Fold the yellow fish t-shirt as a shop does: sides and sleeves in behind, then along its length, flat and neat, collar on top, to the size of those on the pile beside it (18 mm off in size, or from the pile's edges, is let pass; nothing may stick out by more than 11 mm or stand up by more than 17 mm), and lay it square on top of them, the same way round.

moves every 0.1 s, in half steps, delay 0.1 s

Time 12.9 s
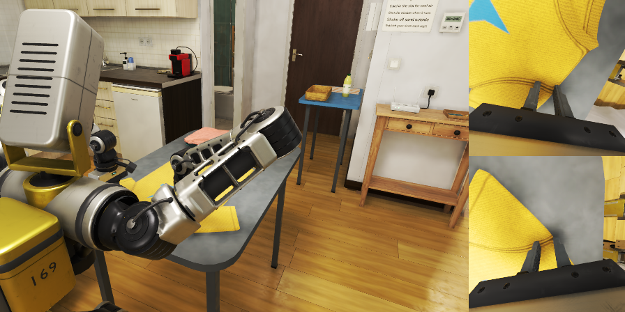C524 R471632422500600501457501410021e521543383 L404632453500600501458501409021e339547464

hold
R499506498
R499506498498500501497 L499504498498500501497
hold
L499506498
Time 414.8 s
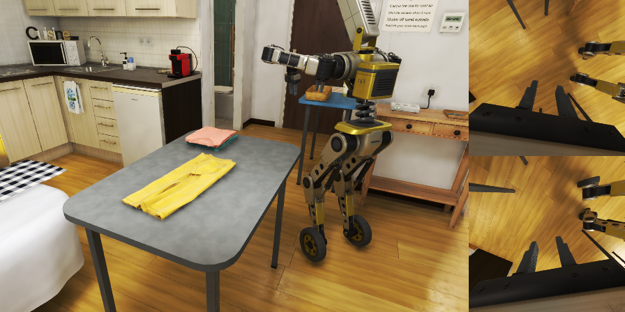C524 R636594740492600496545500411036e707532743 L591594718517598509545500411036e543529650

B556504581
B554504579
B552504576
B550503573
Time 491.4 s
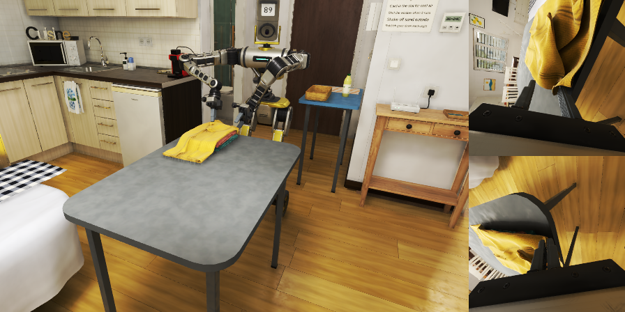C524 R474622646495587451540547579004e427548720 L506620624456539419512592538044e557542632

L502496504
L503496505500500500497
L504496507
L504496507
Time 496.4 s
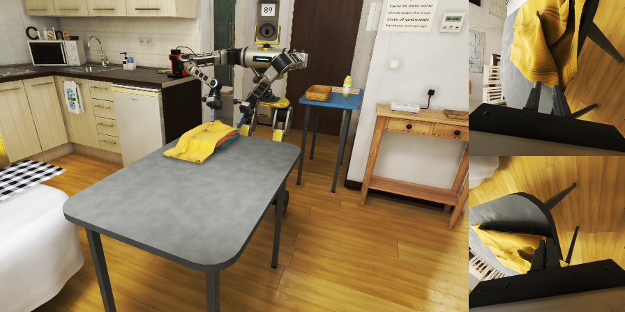C524 R474622646495587450540547579004e427548720 L509621630459562433521578559023e564536627

L504506507521502494500
L504508507521504494507
L503508505521504494500
L501508506521502494504
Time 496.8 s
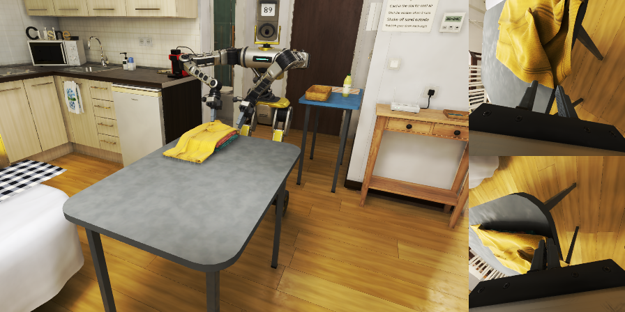C524 R474622646495587451540547579004e427548720 L510622631461573443526568569036e568532625

L503510505520502494500
L502512504518502495500
L500514500512502496500
L498516496505500497500
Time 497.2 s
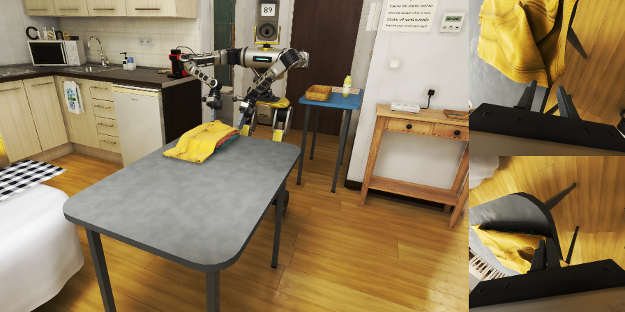C524 R474622646495587451540547579004e427548720 L510625632464581455529556577040e572532624

L498518496504500498500
L498518496505500497500e505516497
L499518494e510522493
L497514495502500499500e511522495
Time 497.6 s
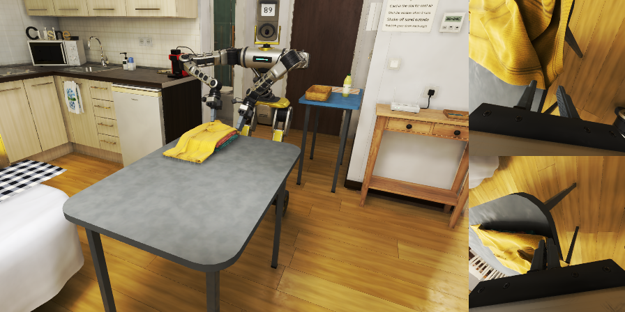C524 R474622646495587450540547579004e427548720 L510629631465584457530553579040e573535623

L497512495
L500514496
L497508495
L498510496500500500497
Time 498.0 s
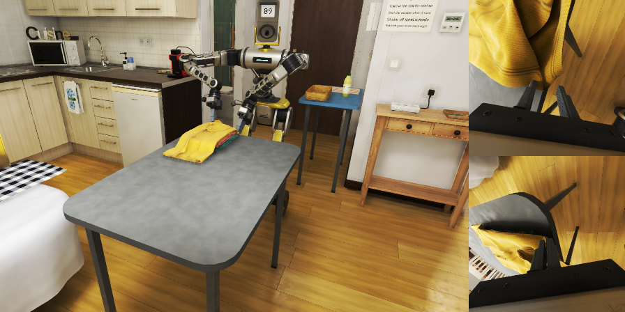C524 R474621646495587450540547579004e427549721 L509631630465584458531553579040e573538623

L498508496
L498508496
hold
hold
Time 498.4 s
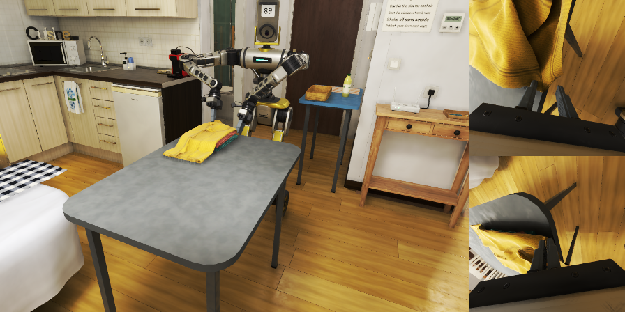C524 R474622646495587450540547579004e427549721 L509633629465584458530553579037e573539623

L500500500
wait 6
L498500496500500500493
L497498495502500499485
L498496492
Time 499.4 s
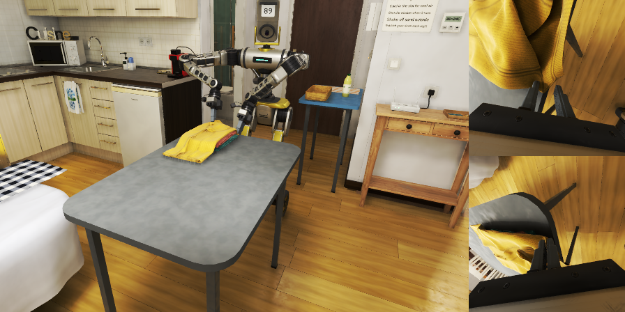C524 R474622646495587451540547579004e427549721 L508633629465584458531552579022e573539623

L498498492501500497500
L500500496509500495500e513504495
L500500500516502492500e519502493
L502498499521502489500
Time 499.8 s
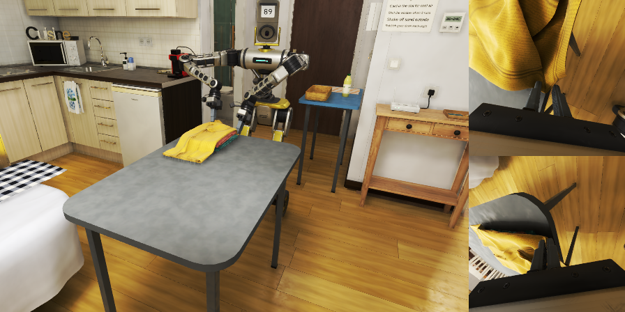C524 R474622647495587451540547579004e427550721 L508633628468588464533546582022e575539622

L500498500523502488500
L500500500526502489500
L500496500526502489500
L500498500521502489500
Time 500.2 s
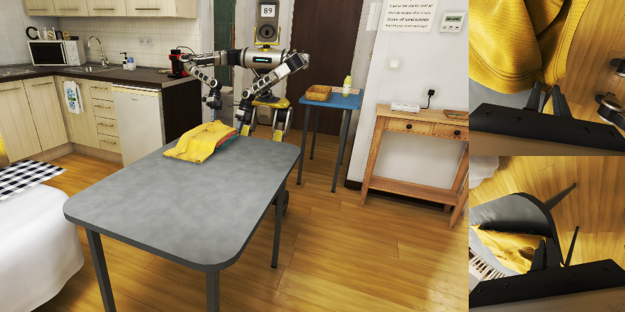C524 R474622646495587451540547579004e427549720 L508632628476595481537527589022e576536621

L498498501518502491491
L498498501515502495500
L498500496510500497496
L499500494505500497500
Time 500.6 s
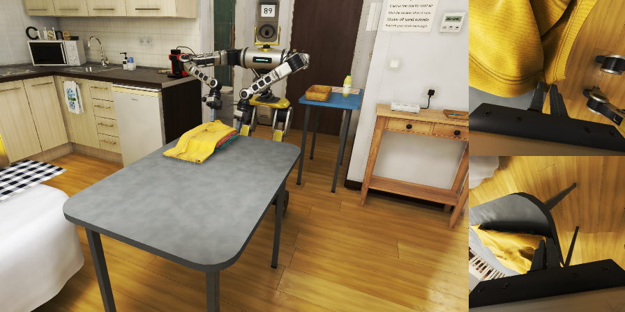C524 R474622646495587451540547579004e427549721 L508631627480598492539516591009e577537621

L499500494505500497495
L497500495504500498495
L499504494
hold
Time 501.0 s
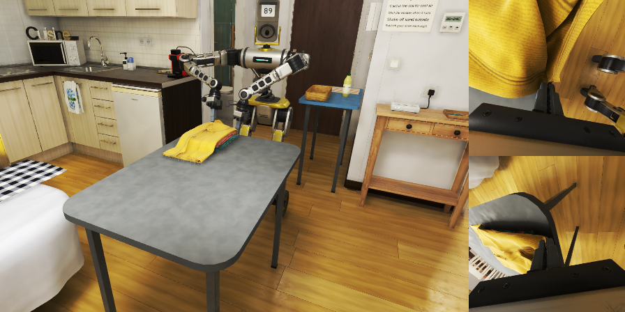C524 R474621646495587450540547579004e427549721 L507631626481598494540513591003e577537621

L501504497
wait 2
R500498500 L503500501496500502500
R500496500502500499500 L504494503495500503500
R499492498504500498500 L505490504493500504500
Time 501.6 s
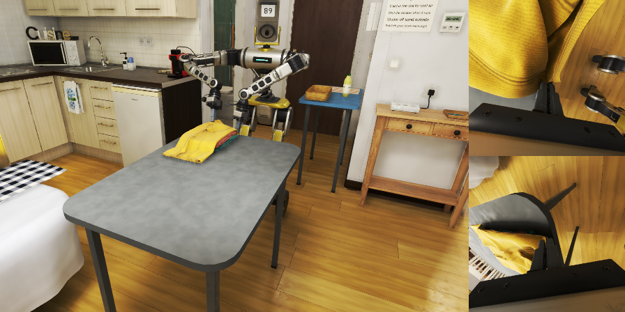C524 R474621647495587451540547579004e427549721 L508630626481598493540515591003e578536621

R499492498504500498500 L503488505493500504500
R499492498504500498500 L503484505491500505500
R499490498504500498500 L505482504491500505500
R499488498504500498500 L505480504489500505500
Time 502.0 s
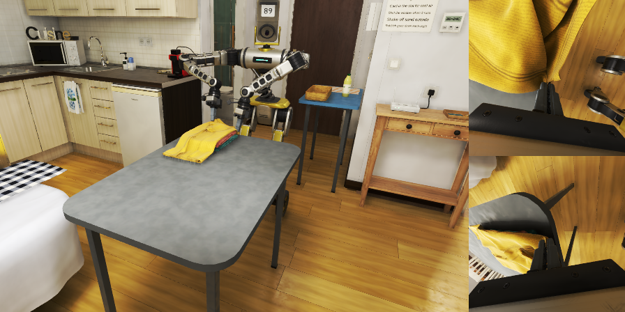C524 R473620646497588453541544580004e427547720 L508627627477597487539521590003e579533621

R500488500505500497500 L504478503489500505500
R499488498505500497500 L503476501488500508500e504476503
R501486497505500497500 L503476501488500508500
R501484497505500497500 L503474501488500506500
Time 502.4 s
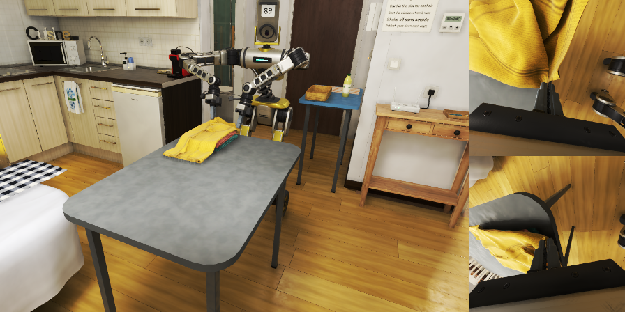C524 R473616646499590457542540582004e427545720 L509622628472593478538532587003e580528621

R500484496505500497500 L501472497488500506500
R499484494 L500470496
R498480492 L499470494
R497478490 L498468492
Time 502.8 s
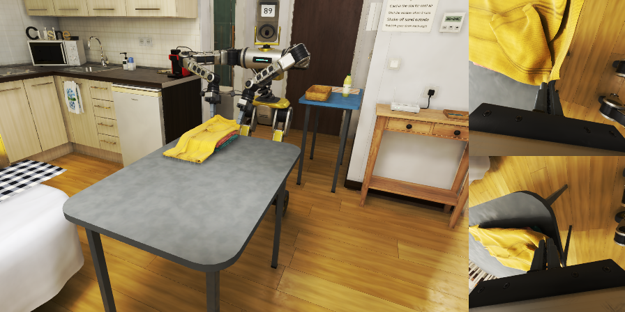C524 R473613645500591459542537583004e427543719 L509616627469591473536538585003e582524622

R499478489 L499468489500500500500
R500478491 L499468489e507476505
R500476491 L500470491e507476505
R503476496 L502470495e511480503
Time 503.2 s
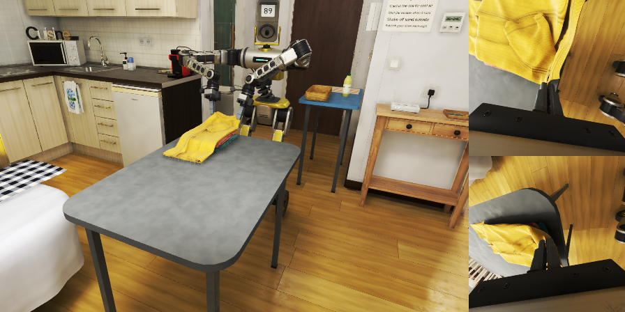C524 R473608643500591459542537583004e427541718 L509609625469591473536538585003e584519622

R506474499 L504468500e513480504
R509472504 L507470505e513478504
R510472511 L510472511
R512472514 L512474514
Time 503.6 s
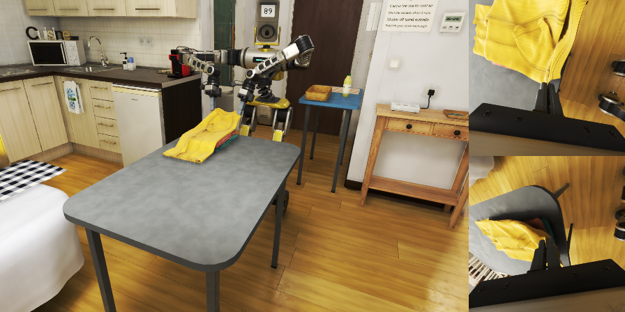C524 R475602643500591459542537583004e427539719 L510603625469591473536538585003e587514623

R513476516 L512476514
R511482517 L512482514
R508486516 L511486517502500499500
R510488515502500499500 L509488518
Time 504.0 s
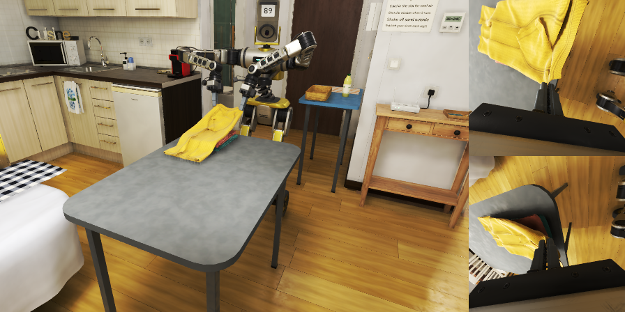C524 R477598647500591459542537583004e427537720 L513598629469591473537538585003e589511624

R512488519 L510490520502500499500
R510490520502500499500 L510492520502500499500
R510492520504500498500 L510492520
R509494518 L509494518502500499500
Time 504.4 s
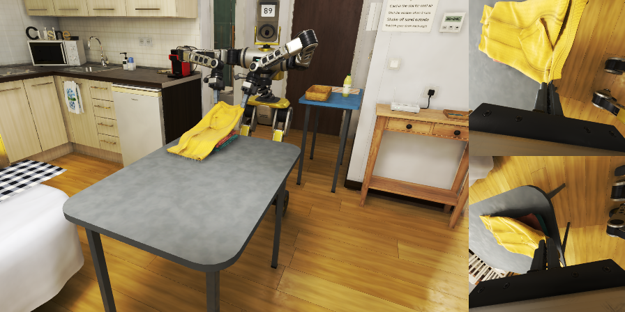C524 R479595651500592460542536583004e426537722 L515596633470592474537536586003e591510625

R509496518 L509494518
R509496518 L509496518502500499500
R508496516502500499500e499490503 L508498516e500490504
R507498514 L507498514
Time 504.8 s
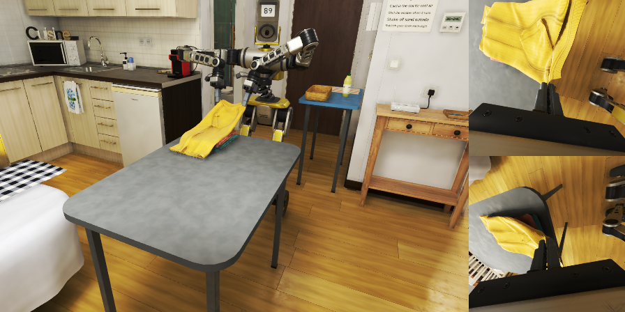C524 R481594654501592461543535584004e426536723 L517595637470592475537535586003e591508625

R506500512 L505498513
R504500507 L502500508
L501500502502500499500
R500500500
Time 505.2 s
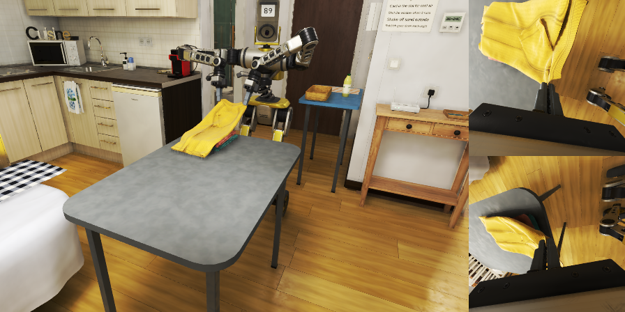C524 R482594656501592462543534584004e426535723 L518595639470592475537535586003e591508626

hold
hold
R500498500 L501498502
R500496500 L502496504
R500494500 L502494504
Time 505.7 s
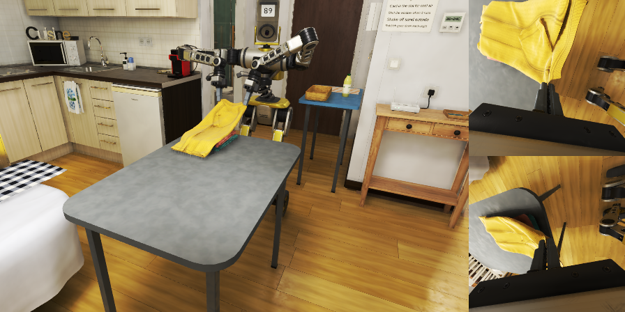C524 R482594656501592462543534584004e426535723 L518594639470593476537534586003e591507626

R499494498 L503494505
R499492498 L504492507
R500490500 L504488507
R501488502 L504486507
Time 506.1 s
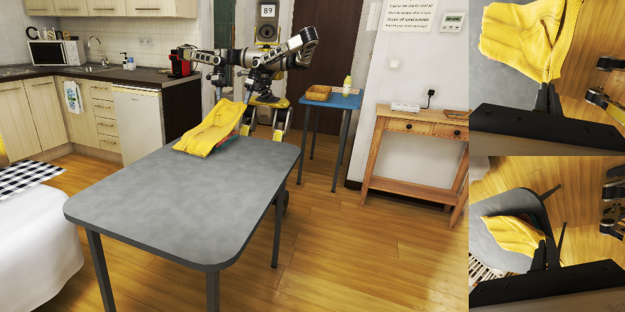C524 R482592656501592462543534584004e426535723 L519593640470592476537534586003e592506626

R500486500 L503484510
R500484500503500501500 L503482510
R499482503 L503482510503500501500
R502480504502500499500 L505482509
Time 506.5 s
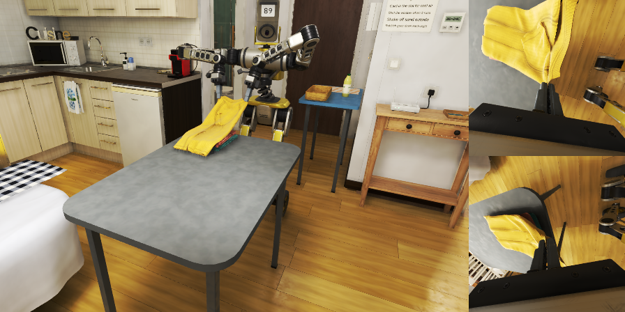C524 R482589656501593463543533584004e426533723 L519589642470593476537534586003e593504627

R503480505 L505480509502502499500
R501478506502500499500 L503478510
R501478506 L502478508502500499500
R503480505502500499500 L504480507502500499500
